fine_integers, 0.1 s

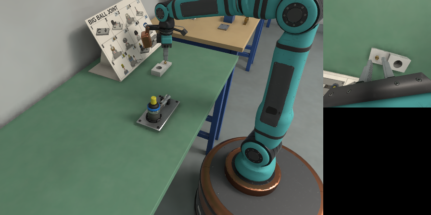R 624 -76 875, 0 0 -100, -60 80 0, 27. Camera 12 867 1506, 42 -63 -65, -83 -56 1
62439,-7581,87485,-9907,29761,20,2659

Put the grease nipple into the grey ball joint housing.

62541,-7603,86003,-10041,29729,32,2109
